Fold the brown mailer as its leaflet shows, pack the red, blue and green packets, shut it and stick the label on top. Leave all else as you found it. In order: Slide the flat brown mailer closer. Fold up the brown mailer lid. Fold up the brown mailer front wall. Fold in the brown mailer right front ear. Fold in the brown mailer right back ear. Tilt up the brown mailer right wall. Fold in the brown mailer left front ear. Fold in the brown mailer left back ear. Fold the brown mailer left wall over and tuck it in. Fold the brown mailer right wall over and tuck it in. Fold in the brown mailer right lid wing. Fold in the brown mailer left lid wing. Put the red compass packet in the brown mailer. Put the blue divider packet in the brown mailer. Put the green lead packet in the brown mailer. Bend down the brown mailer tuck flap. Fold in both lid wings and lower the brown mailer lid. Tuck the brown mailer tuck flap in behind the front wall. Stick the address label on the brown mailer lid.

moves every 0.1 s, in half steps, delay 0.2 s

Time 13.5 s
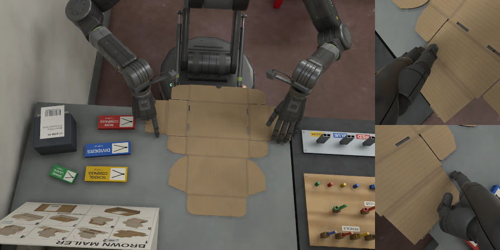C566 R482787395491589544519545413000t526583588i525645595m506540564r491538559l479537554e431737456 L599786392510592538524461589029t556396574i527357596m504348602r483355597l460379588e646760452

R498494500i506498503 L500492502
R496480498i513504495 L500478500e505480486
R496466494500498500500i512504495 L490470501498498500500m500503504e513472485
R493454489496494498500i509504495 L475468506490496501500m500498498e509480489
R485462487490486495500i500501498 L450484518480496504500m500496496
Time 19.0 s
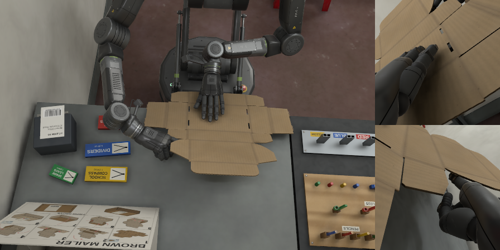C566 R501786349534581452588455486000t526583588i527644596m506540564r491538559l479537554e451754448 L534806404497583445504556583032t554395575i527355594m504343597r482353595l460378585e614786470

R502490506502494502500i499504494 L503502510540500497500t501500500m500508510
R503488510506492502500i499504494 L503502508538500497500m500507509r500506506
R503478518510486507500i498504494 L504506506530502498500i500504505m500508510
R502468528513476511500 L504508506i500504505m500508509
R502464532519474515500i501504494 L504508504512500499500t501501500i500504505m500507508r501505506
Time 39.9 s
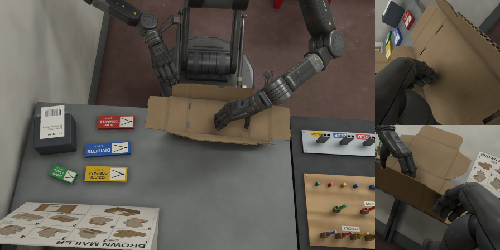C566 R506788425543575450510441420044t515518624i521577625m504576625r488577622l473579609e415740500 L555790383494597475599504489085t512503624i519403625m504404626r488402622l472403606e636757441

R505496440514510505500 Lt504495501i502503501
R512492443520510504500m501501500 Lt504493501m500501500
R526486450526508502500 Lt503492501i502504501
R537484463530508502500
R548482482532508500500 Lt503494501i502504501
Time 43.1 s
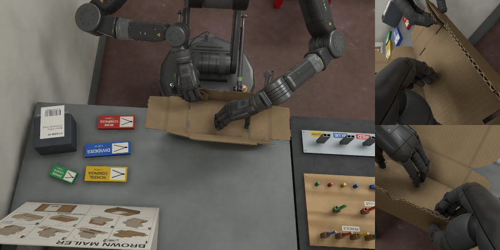C566 R526783409534594493496494400004t516543619i521562623m505563623r488568622l472570609e435750460 L555790383493597475599504489085t512503624i519403625m504404626r488402622l472403606e636757441

Rt502517492i499483494m500493498r500493500l500493500 Lt503496501i502502501
Rt502517492i499483494m500492498r500494500l500494500 Lt503495501
Rt502515494i500486495m500494498 Lt503496501
Rt502511496i501488496 Li502502500
Rt501508498i501493498m500496499 Lt503495501
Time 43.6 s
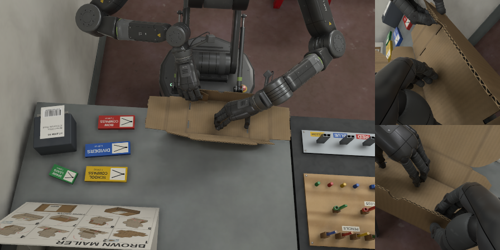C566 R527782409534594494496495400002t515543620i520561623m504559623r488560622l472562609e436750459 L555790383493597475599504489085t512503624i519403626m504404626r488402622l472403606e636757441

Rt500504499i500495499m500498499 Li502503500
R502500498t500502500i500498500m500499500 Li502502501
R496500498498498500500t500501500i500499500 Lt503496501
R488502497498496500500t500501500i500500499m500501500r500501500l500501500 Lt503497501
R476504498496494500500t500500499i500501500m500502500r500502500l500502500 Lt503498500i502501500
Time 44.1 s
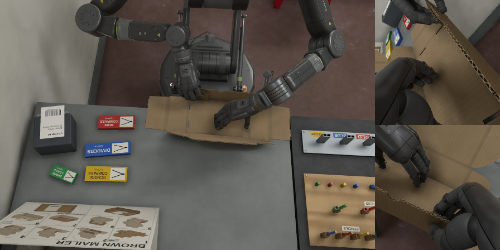C566 R527782409534594494496495400004t515541622i521561624m504558624r488559622l472561609e436749459 L555790383493597475599504489085t512503624i519403625m504404626r488402622l472403606e636757441

R462502497496490498500t500500499i500502500m500503500r500503500l500503500 Lt503497501
R446500496495486492500t499499499i500503500m500503500r500503500l500503500 Lt503496501i502503501
R432498495495484488500t499492500i500507500m500507500r500508500l500508500e433446567 Lt503497501i502503501
R424496492497482484500t498483501i500516501m500513501r500510500l499514500 Li502502501
R425492486497480482500t499476501i500520501m500517501r500514500l501514500
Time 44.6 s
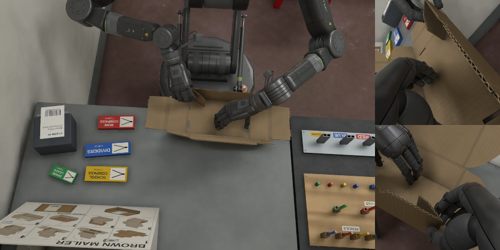C566 R518782408538592494505491401012t516536622i521564624m504561624r488562622l472564609e428745467 L555790383493597475599504489085t512503624i519403625m504404626r488402622l472403606e636757441

R434490467500482480500t500482502i500513501m500514501r500512500l501511500
R444490446500484480500i500504500r500510500l501507500 Lt503496501
R455488432500486480500i500499500m500504501l500505500 Li502502500
R461490429499488482500
R465490429499490484500e514518477
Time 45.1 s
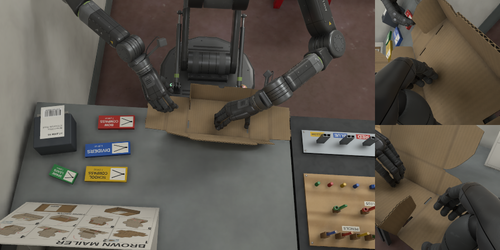C566 R502780400553585500519487403054t515512624i521582625m504580625r488580622l472582610e416731479 L555790383493597475599504489085t512503624i519403626m504404626r488402622l472403606e636757441

R466492421501488482500e526550472
R465494409502488478500e542564455 Lt503497501
R478498396504492476500e557556434 Li502501501
R494508389508500479500 Lt503498501
R514514399509508483500
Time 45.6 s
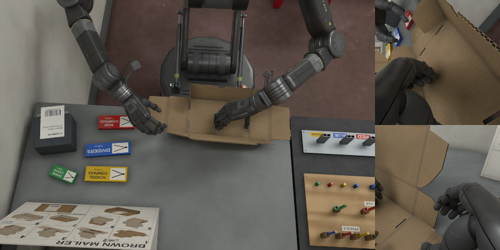C566 R492778379567574506526484405054t515512624i521582625m504581626r488581622l472584610e422737471 L555790383494597475599504489085t512504624i519403625m504404626r488402622l472403606e636757441

R525520414509510485500 Lt503496501i502502501
R536518445509512487500 Lt503492501i502504501m500501500
R548516480507512490500 Lt503489501i502505501m500502500
R541514513506510494500 Lt503489501
R525510540508508497500 Lt503490501
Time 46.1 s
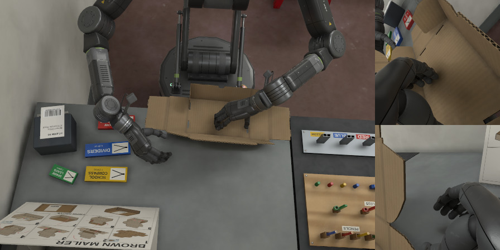C566 R499781358578561508518489402054t515512624i521582625m504581626r488581622l472584610e439746453 L555789383493597475599504489084t512503625i519403626m504404626r488402622l472403606e636757441

R510504555508508495500e457490541 Lt503493501i502505501
R509502563507510492500 Lt503495501i502504501m500499500
R518500554505512486500 Lt503497501i502503501
R529498538504512480500 Lt503498501i502502500m500498500
R541498519502510472500t501498500
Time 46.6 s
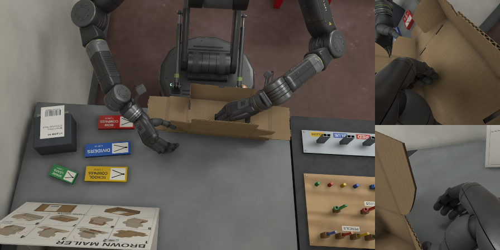C566 R505783369582557504509494401053t515514624i521582625m504581626r488581622l472584610e433746460 L555790383493597475599504489084t512502624i519403626m504405626r488402622l472403606e636757442

R550498502500506468500t501498500 Lt503498500
R554498500500500470500t501498500
R552498508502494478500t501499500
R539498513501492486500
R523500508500494494500 Lt503498501i502501501
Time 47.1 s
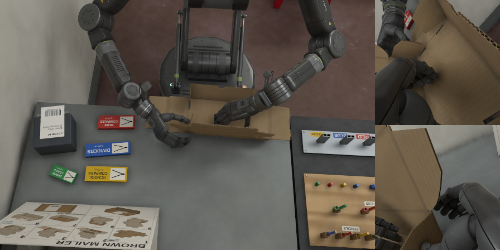C566 R515782372593537501503495400054t514512624i521582625m504581626r488581622l472584610e436756465 L555790383493597475599504489085t512504624i519403625m504404626r488402622l472403606e636757441

R512500505t501500500
R504500502 Lt503499501
Lm500499500
hold
Rm500499499r500499500l500501500 Lt503497501
Ri500494500m500493499r500494500l500495500 Lt503495501i502503500m500501500
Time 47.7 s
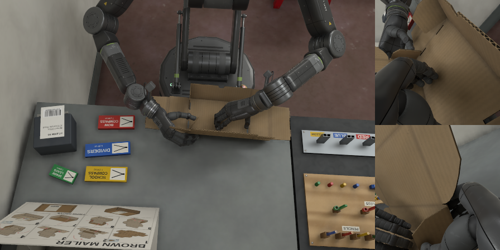C566 R521781374595531505507495400055t515511624i521582625m504581626r488581622l472584610e439760465 L555790383493597475599504489086t512504624i519403626m504403626r488402622l472403606e636757442

R502500498i500488500m500488500r500488500l500489500 Lt503493501
R504498498502498502500i500488500m500489500r500488500 Lt503492501i502504501m500502500
R506498498504498502500i500501500m500489500r500487500l500490500 Lt503494501m500501500
R506498498506498504500t500509500i500498500m500500499r500497500l500496500 Lt503496501i501503501
R506498498506498504500t501523497i499492498m500499499 Lt503497501m500499500
R506496498t501514499i499492499m500501500 Lt503498501i502502501
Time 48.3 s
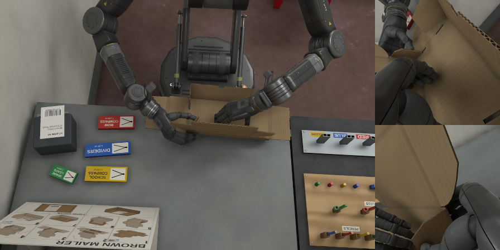C566 R521781374595532506508496400045t515511624i521573626m504568625r488568622l472573610e439759464 L555790383493597475599504489084t512502624i519403625m504405626r488402622l472403606e636757441

R504498498502500502500t500511499i500489498m500496500r500498500l500496500 Li502501500
R504498498502500502500t500505499i500488498m500494499r500494500l500493500 Lt503498500
Rt500507499i500488498m500494499 Lt503495501i502503501
Rt501509498i500490498m500494499r500495500l501495500 Lt503494501m500501500
Rt501510498i500492499m500495500r500496500l501496500 Lt503495501i502503501
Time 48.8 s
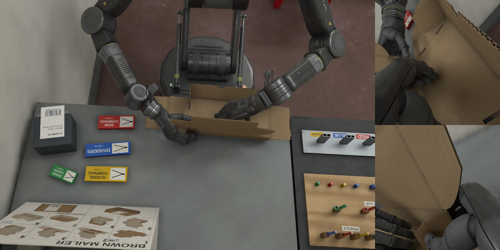C566 R523781374594534508508500400024t515527623i521566624m504565624r487565622l472567610e439756462 L555790383493597475599504489085t512503625i519403625m504404626r488402622l472403606e636757441

Rt501509498i500492499m500496500r500496500l500496500 Lt503497501i502502500m500500499
Rt500507498i499492498m500496500r500496500l500496500 Lm500499500
Rt500505499i499492498m500496500r500496500l500496500 Lt503498500
Ri499493498r500496500l500496500 Lt503498500i502501500
R498500500t500502500i500496499m500499500r500499500l500499500 Lt503499500
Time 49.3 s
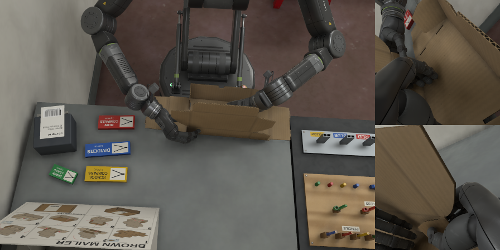C566 R523781374594534508508500400008t516535622i521559624m504558624r487559622l472561610e439756462 L555790383493597475599504489085t512503624i519403625m504404625r488402622l472403606e636757441

R494500500498500500500t500500499i500501500m500501500r500502500l500502500
R490500499494502500500t500499500i500502500m500503500r500504500l500504500
R484500497490502499500t500498500i500503500m500503500r500504500l500504500
R478498496490502499500t500498500i500502500m500503500r500504500l500504500 Lt503499501
R468498494494502502500t500498500i500502500m500503500r500504500l500504500
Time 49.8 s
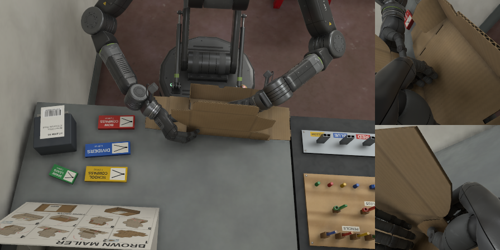C566 R522781374594534507508498400008t516535622i521559624m504557624r487557622l472559610e439757463 L555790383493597475599504489086t512503624i519402625m504403625r488402622l472403606e636757441

R458496495498502506500t499491501i500509500m500511501r500509500l501508500e481486507
R450492498497498516500t499481502i500518500m500515501r500517500l500517500e470466502
R448490504496492524500t499479502i500520500m500516501l501515500e464454497
R447486510496488532500t500487501i500512500m500513500r500511500l500513499e464446497
R452486520495484536500r500507499l500507499
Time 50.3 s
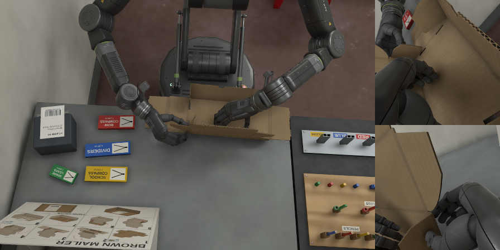C566 R513781372592539504507493401029t515525623i521570625m504568625r487568622l473570610e436755465 L555790383494597475599504489086t512504624i519403625m504403625r488402622l472403606e636757441

R464482531493482536500m500504500
R475484542493480534500 Lt503499500
R476482546491480533500r500501500
R478484548491480533500
R478488552492480531500
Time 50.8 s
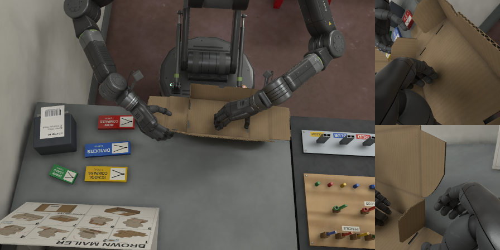C566 R501778379575565513524492403054t515512624i521582625m504581625r487582621l473584609e426742466 L555790383494597475599504489086t512504624i519403625m504403625r488402622l472403606e636757441

R477496562489482533500
R474506576487484533500
R473516588487486535500
R473520592487488535500
R473522596485488535500
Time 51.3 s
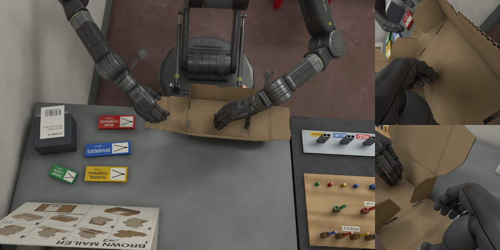C566 R494777393552584516540493409054t515512624i521582625m504581625r487582621l473584609e418732475 L555790383493597475599504489086t512504624i519403625m504403625r488402622l472403606e636757442

R473522596485488535500
R473522594487490535500
R473522592487490535500
R476520582488490531500
R481516561492492523500
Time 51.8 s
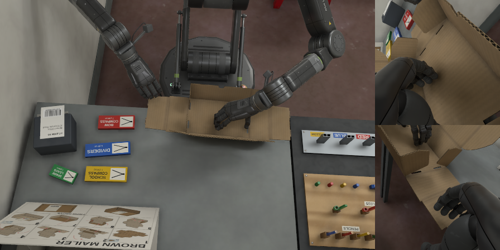C566 R484784420518598507552496415054t515512624i521582625m504581625r487582621l473584609e411721493 L555790383493597475599504489086t512504624i519403625m504403625r488402622l472403606e636757442

R489508535495494514500
R497504514
hold
hold
hold
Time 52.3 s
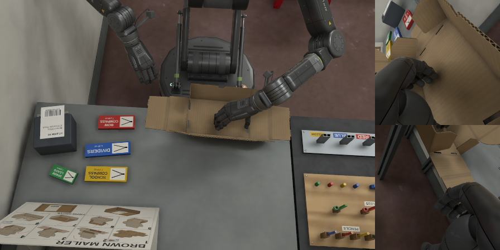C566 R479787433500600500557499418054t515512624i521582625m504581625r487582621l473584609e409715502 L555790383493597475599504489086t512504624i519403625m504403625r488402622l472403606e636757442

Rt500513500i500509500m500489500r500489500l499489501
Rt498519501m499492502r497493503l499485501
Rt501531495i501516498m500485495r499485497l499485501
Rt505536487i502516498m501485495r500485496l500486499
Rt507535483i503516497m501485494r502485496l502486498
Rt507531478i502516495m501486493r502486494l504487497
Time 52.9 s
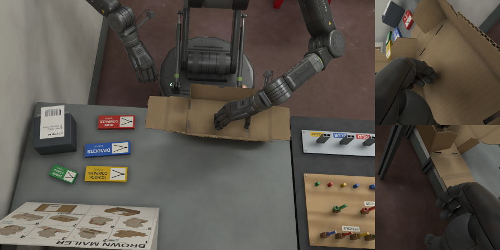C566 R479787433500600500557500418036t514530624i521592625m503571625r486573623l471570610e409715502 L555790383493597475599504489086t512504624i519403625m504403625r488402622l472403606e636757442

Rt506525478i502516494m501487492r502486493l505488496
Rt505520480i501515493m500487491r502487493l505488495
Rt504513487i501515492m500488491r501488492l505489494
Rt502507493i501514491m500489490r501488491l504489493
Rt501502498i501513490m500490489r502489490l504490493
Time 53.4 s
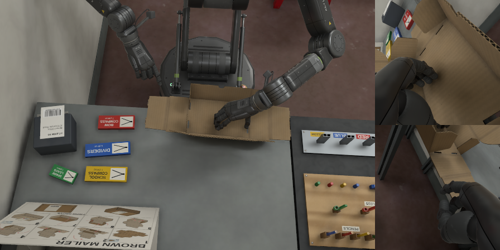C566 R479787433500600500557500418000t524577595i524618617m505548613r489549612l476550605e409715502 L555790383493597475599504489086t512504624i519403625m504403625r488402622l472403606e636757442

Rt499500499i501511491m500491489r502490490l505491492
R502502500500502500500t504499499i501509491m500492489r501491489l507492492
R505518508500508502500i501509491m500493488r501492489l508495492
R511536519500514500500m500495489r501493489l506496493
R515556519500518500500t499500500m500497491r501494488l505497494
